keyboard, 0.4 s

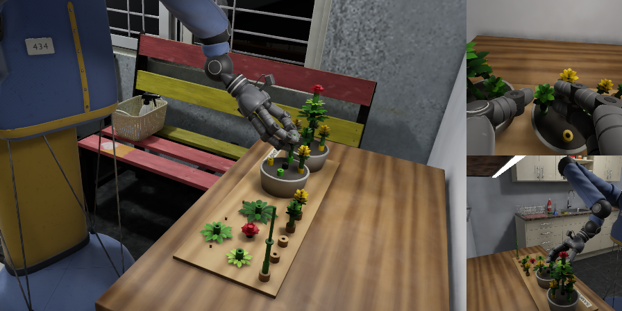R 183 433 954, 76 56 -35, -42 0 -91, 27, tips 0 -26 176, 15 23 178, -15 23 178. Base. Camera 571, 4 46 89, 100 -8 0

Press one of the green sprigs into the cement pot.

> f4 x15 thumb 0 4 -2 index 0 -3 0 middle 0 -4 -1
